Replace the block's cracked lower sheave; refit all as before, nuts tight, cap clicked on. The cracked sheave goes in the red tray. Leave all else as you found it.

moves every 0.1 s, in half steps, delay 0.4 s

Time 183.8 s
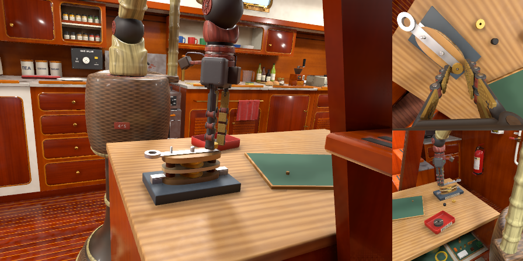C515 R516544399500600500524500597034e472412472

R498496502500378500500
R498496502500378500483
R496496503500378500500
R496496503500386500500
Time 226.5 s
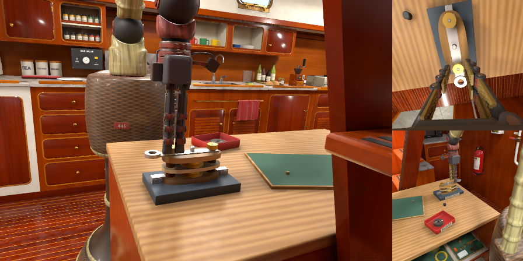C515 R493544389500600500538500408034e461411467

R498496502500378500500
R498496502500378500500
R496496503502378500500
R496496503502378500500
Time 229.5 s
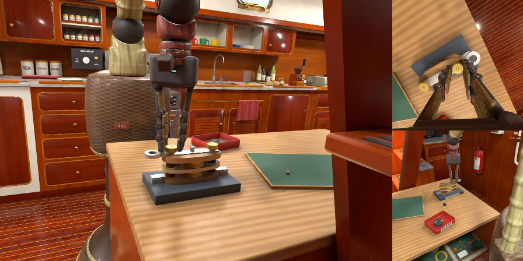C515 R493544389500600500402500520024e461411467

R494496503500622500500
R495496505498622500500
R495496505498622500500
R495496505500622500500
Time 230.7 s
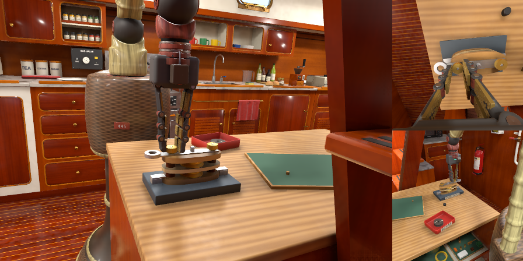C515 R493545388500600500597500524024e461411467

R499496506500622498500
R499496504500620498500
R499496504500620498500
R499496504500622498500
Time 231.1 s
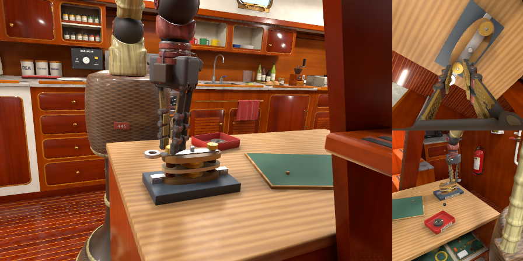C515 R493545388500600500580500439024e461412467

R499496504500622500500
R498496502500622500500
R498496502498614500510
R498496502498572500500
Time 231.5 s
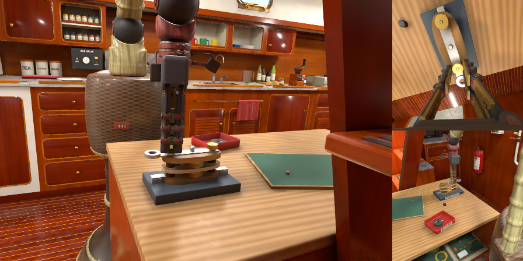C515 R493545389500600500503500400024e461412467

R498496502500528500500
hold
hold
Re505502489
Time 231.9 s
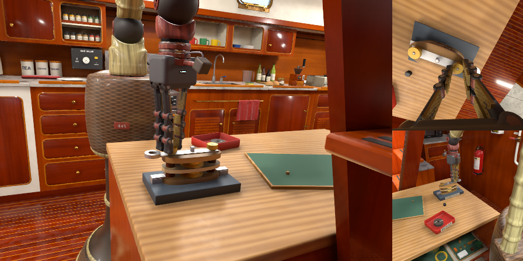C515 R493545389500600500425500434024e461412467

R498496502500490500500
R498496502500450500500
R498496502500406500500
R498496502500382500500
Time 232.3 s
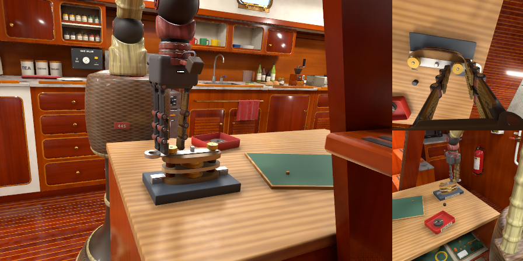C515 R493545389500600500417500444034e461412467

R496496503500378500500
R496496503500378500500
R496496503500378500500
R498496502500378500500
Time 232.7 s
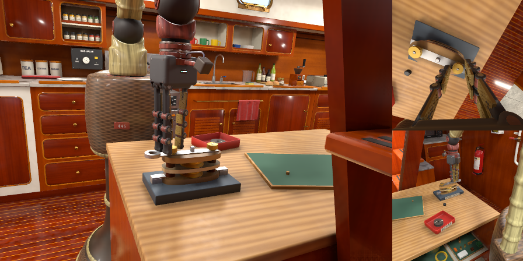C515 R493545389500600500442500419034e461411466

R498496502502378500500
R498496502502378500500
R498496500500380500500
R496496503500380500500
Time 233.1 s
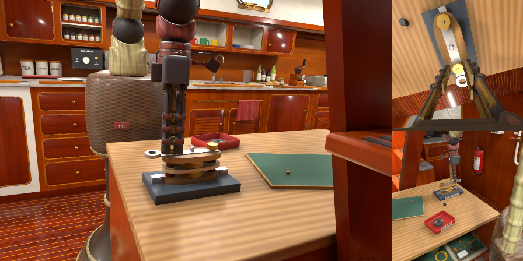C515 R493545389500600500528500404034e461411467

R496496503500378500500
R498496502500378500500
R498496502500378500500
R498496502500378500500
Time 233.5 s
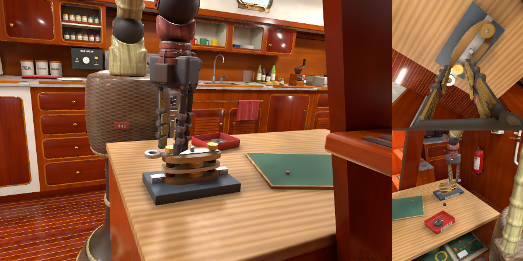C515 R493545389500600500592500461034e461411467

R498496502500378500500
R498496502500378500500
R498496502500378500500
R498496502500378500500
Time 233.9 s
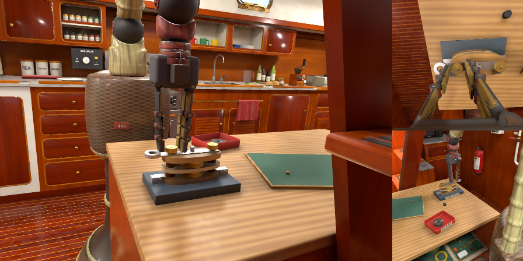C515 R493544389500600500588500548034e461411467

R496496503500380500500
R496498503500380500500
R498496502500378500500
R498496502500378500500
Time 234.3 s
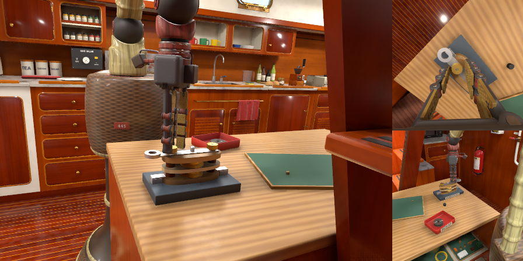C515 R493544389500600500517500599034e461411467

R498496500500378500483
R498496502500378500500
R498496502500386500500
R498496502500428500500
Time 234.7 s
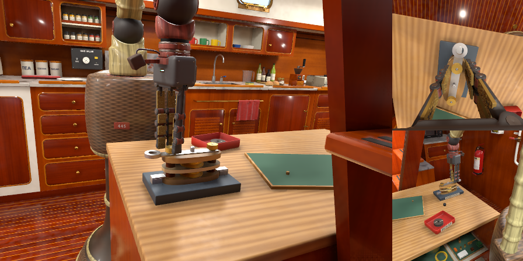C515 R493545389500600500434500575034e461411467

R498496502500474500500
R496496503
hold
hold
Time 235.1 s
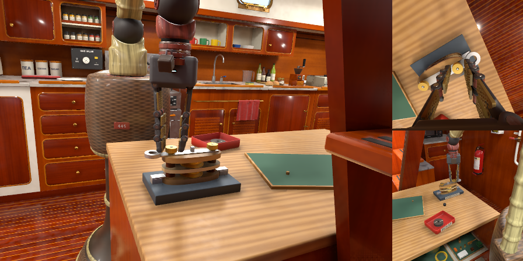C515 R493545389500600500400500497027e461412467

R496496503500500500490
hold
hold
R496496503500544500500
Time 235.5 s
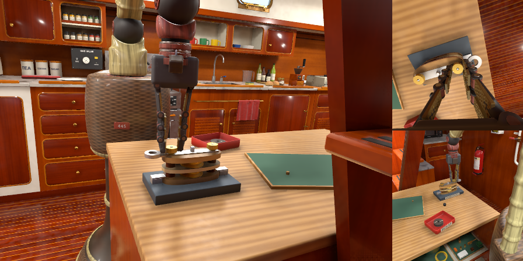C515 R493545389500600500401500485024e461412467

R496496503500588500500
R496496503500608500500
R496496503498610500500
R496496503498610500500
R496496503500608500500
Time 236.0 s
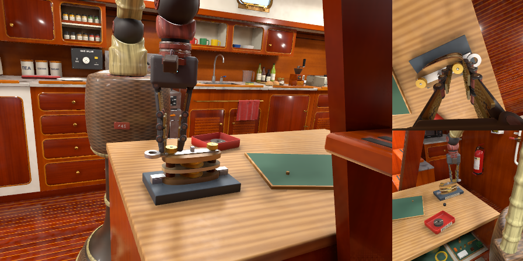C515 R493545389500600500400500506024e461412467

R496496503500610500500
R496496503500610500500
R497496504500610500500
R495496505500610500500
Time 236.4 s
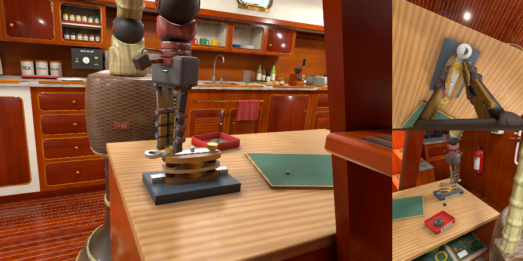C515 R493545389500600500434500575024e461411467

R495496505498610500500
R495496505498610500500
R497496504500610500500
R497496504500610500500
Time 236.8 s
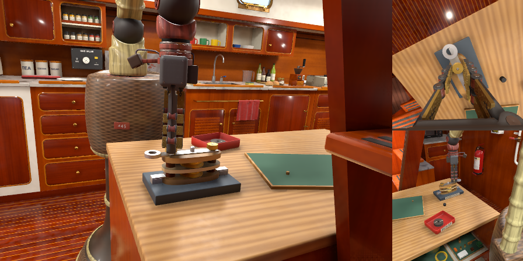C515 R493545388500600500508500600024e461412467

R499496504500612500500
R499496504500612500500
R498496502500610498500
R498496502500610498500
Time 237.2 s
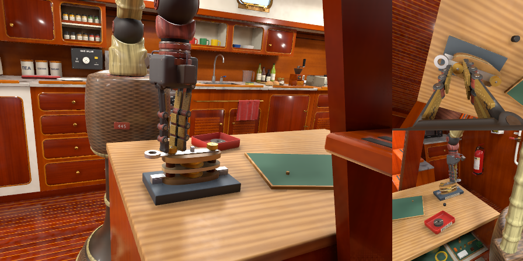C515 R493545388500600500576500565024e461411467

R499496504500610500500
R498496502500610500500
R498496502500612498500
R497496504500604498513
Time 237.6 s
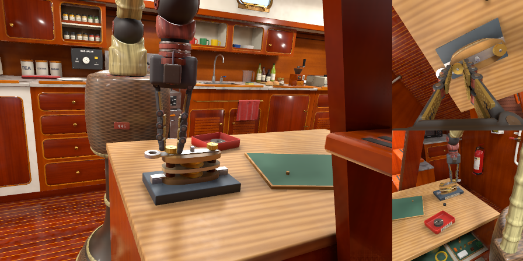C515 R493545389500600500600500490024e461412467

R496496503500566500500
R498496502500526500500
hold
R498496502
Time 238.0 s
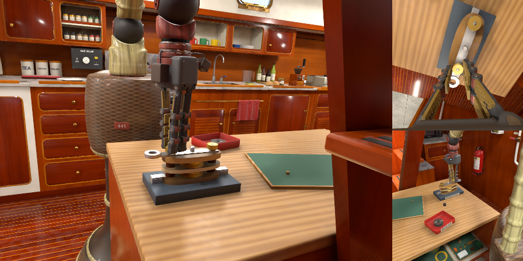C515 R493545389500600500563500422024e461412467

hold
hold
hold
R496488503
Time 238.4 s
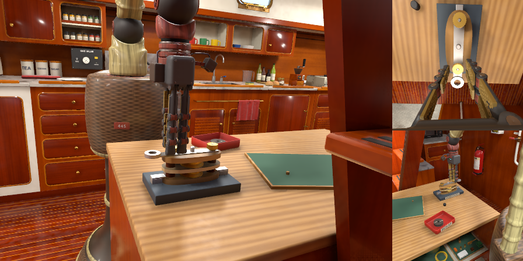C515 R493545389500600500546500411038e461412467

R499478504500500500496
R501468508
R507462519500502500500
R520460548
R537466580500504500500
R550486600500504500500
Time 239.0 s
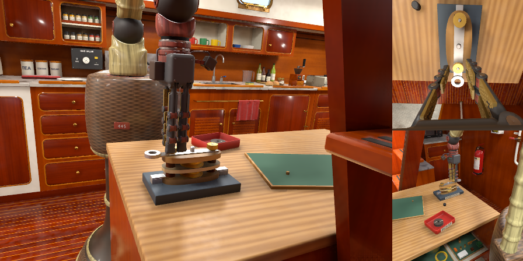C515 R493543389500600500546500411038e461411467

R552508606500504500500
R550536602500504500500
R545554593502504500500
R537572582502504500500
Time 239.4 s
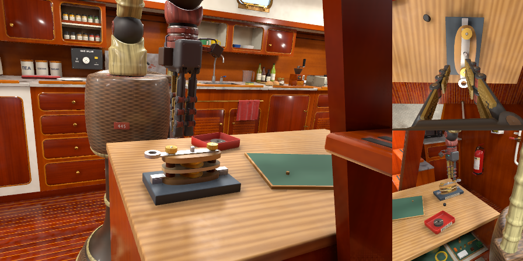C515 R498536398500600500544500410034e462403475

R531578568
R521570552502504498500
R512548533
R504522516
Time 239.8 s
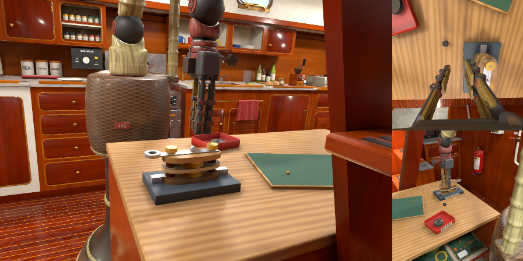C515 R509543420500600500542500409034e469400484

R499504506
hold
hold
R498518500
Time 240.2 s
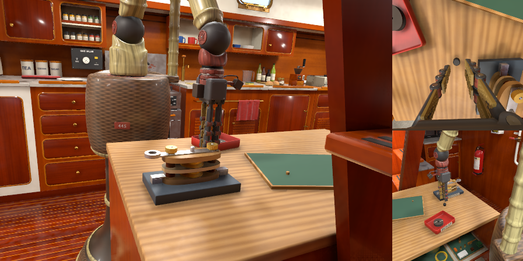C515 R514558430500600500539500408034e475407483

R498540500
R498544502
R498528502498500500500
R496512503
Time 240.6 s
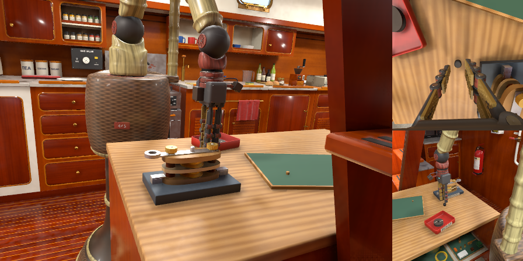C515 R514559431500600500539500408034e475407483

hold
hold
R498496502500500500466
hold
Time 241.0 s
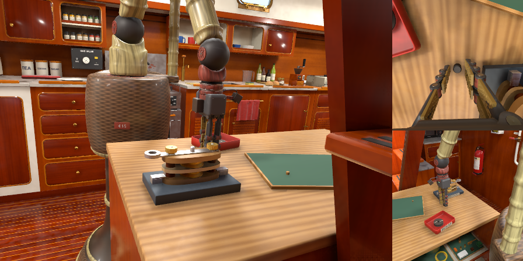C515 R515567431500600500539500408034e478412480

hold
hold
hold
hold
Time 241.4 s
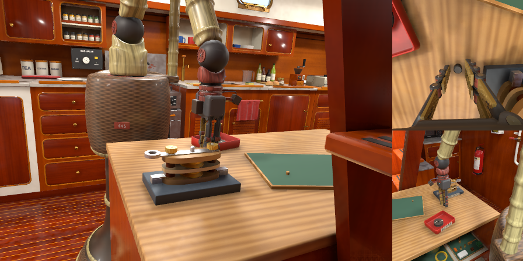C515 R514568431500600500539500408034e478413480

hold
hold
hold
hold
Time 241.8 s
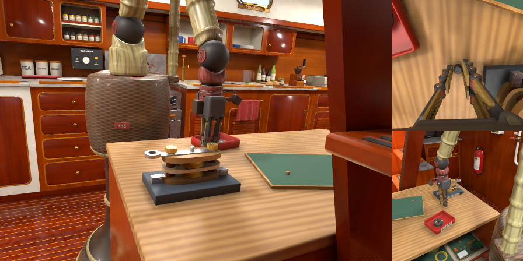C515 R514568431500600500539500408018e478413480

hold
hold
R498492502
R498484500
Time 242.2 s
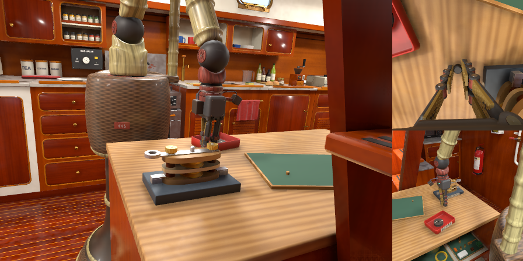C515 R514568431500600500539500408018e478413480

R498472500
R496460499
R494432489
R490406473
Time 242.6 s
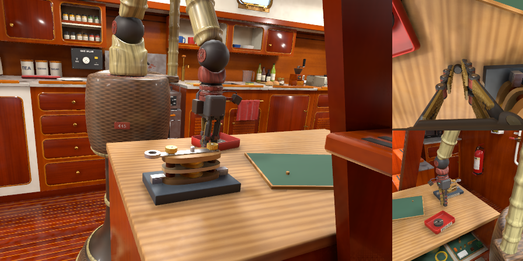C515 R514567431500600500539500408017e478413480

R485398448
R478408428
R474426409
R470448397
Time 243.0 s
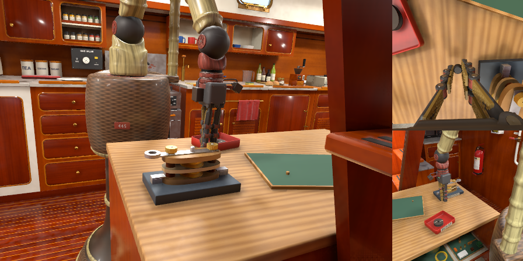C515 R514556429500600499539499408017e475407483

R470476393
R471496401
R479514434
R488520467
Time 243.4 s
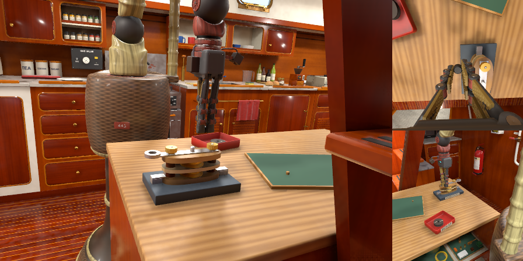C515 R509539413500600500539500408017e469401482

R495516493
R498504502
R497500504
hold
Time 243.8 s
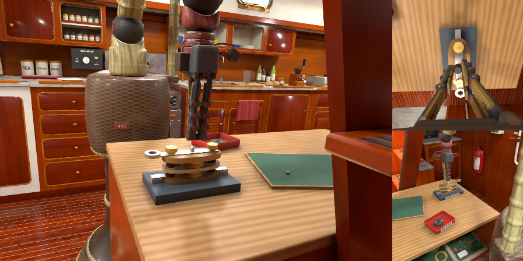C515 R505540394500600501539501408017e466408472

hold
hold
R498498502
R499502504
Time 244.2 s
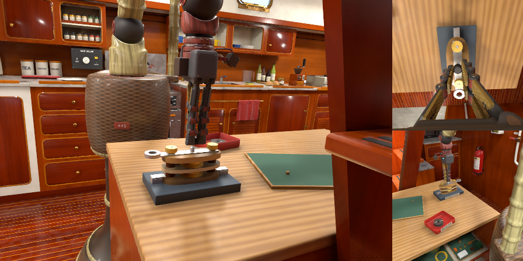C515 R504541394500600500539500408017e466410470

R499504504
R498504502
R498504500
R496506503
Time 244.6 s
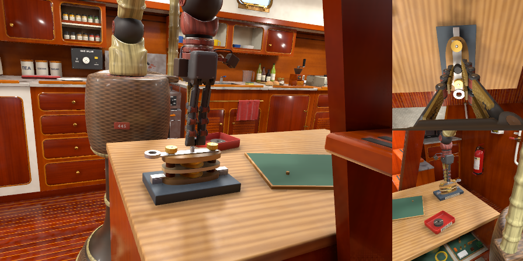C515 R504542394500600500539500408017e466410470

hold
hold
hold
R498494502
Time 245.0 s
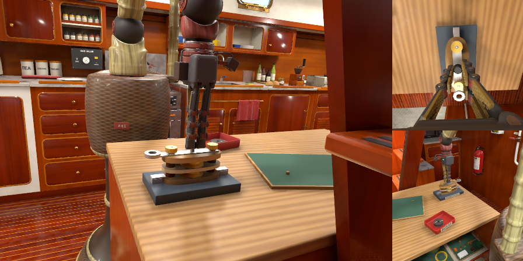C515 R504543394500600500539500408017e467411470

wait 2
R498508502
R498518502
R498524502
R498526502
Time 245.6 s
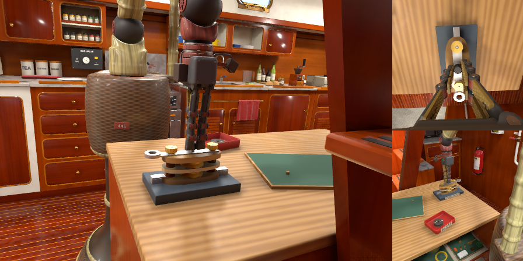C515 R504544394500600500539500408017e467411470

hold
hold
R498516502
R499506504
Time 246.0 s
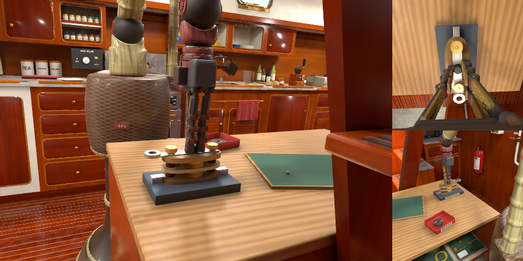C515 R504546394500600500539500408017e467413469

R499498504
R499494504
R498492502
hold
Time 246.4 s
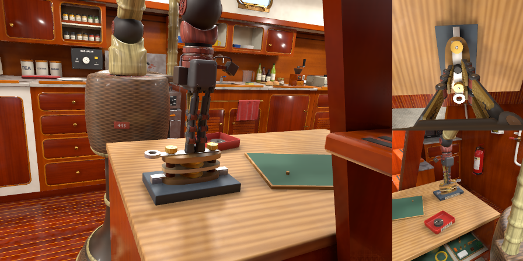C515 R504546394500600500539500408017e467414468

hold
R498494502500500500519
R498496502
Re507502489
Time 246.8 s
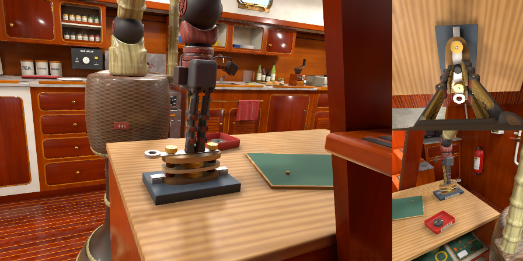C515 R504546394500600500539501408017e467413469

hold
hold
R496494503
R496484503
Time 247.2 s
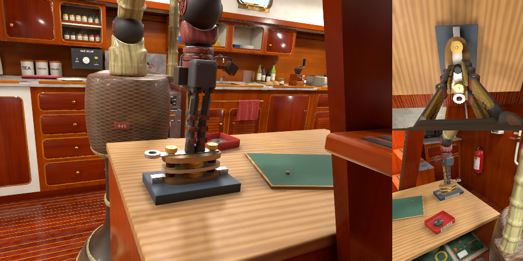C515 R504546394500600501539501408017e467413469

R496472503500500498540
R497462504498500498540
R495454509500500500540
R491434521500500500540
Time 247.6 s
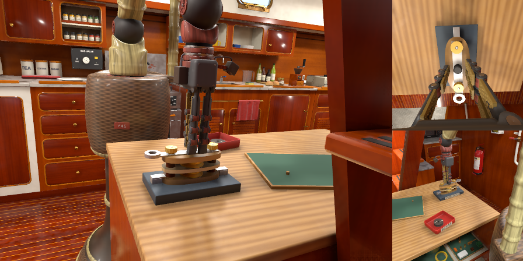C515 R504545394500600500539501408036e467412469

R482416535500500500540
R473410552500500500536
R470418563
R473442556
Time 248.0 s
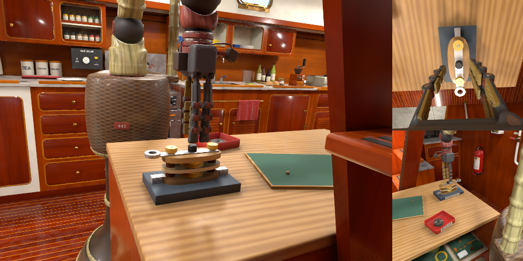C515 R504537395500600500539500408059e466408471

R480468543
R489490522
R495496507
hold
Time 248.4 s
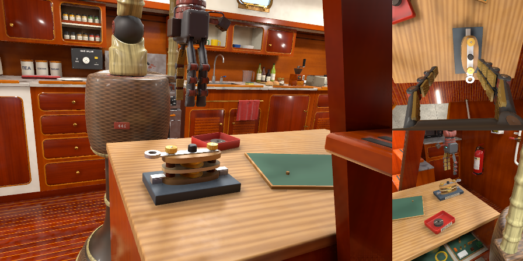C515 R499520406501600499539499408095e460394483

hold
hold
hold
hold
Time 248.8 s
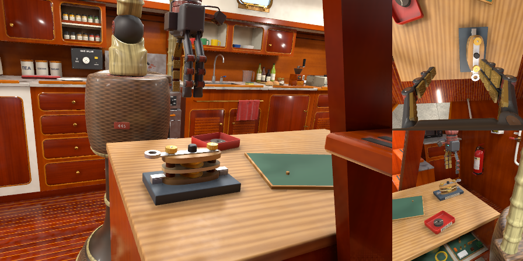C515 R497518409500600500539500408100e458390488

R499496504
hold
hold
R496496503
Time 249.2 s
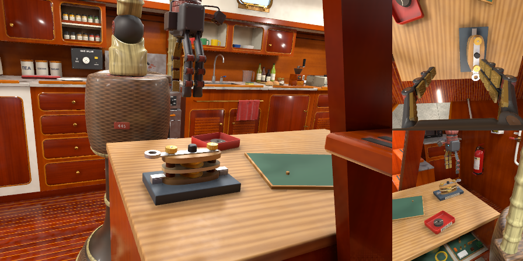C515 R497518410500600500539500408100e458390488

hold
hold
hold
hold
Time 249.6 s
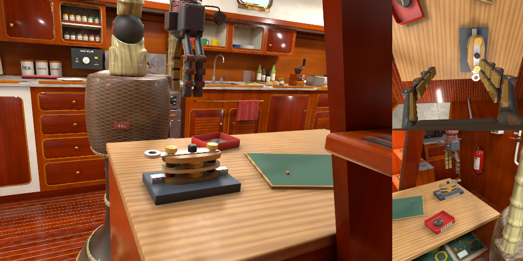C515 R497518410500600500539500408100e458389488

hold
hold
hold
hold
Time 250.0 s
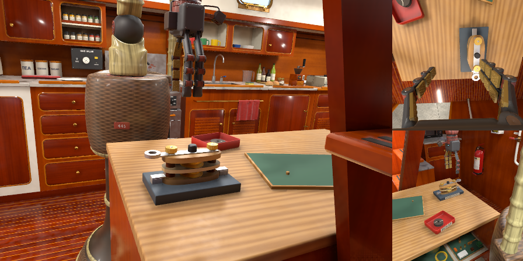C515 R497518410500600500539500408100e458389488

hold
hold
hold
hold
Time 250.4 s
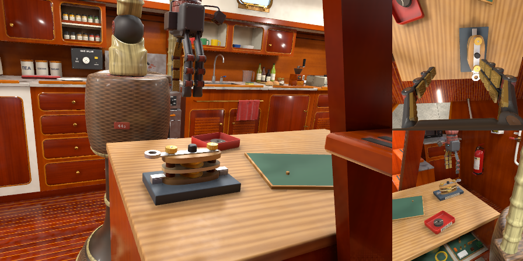C515 R497518410500600500539500408100e458389488

done
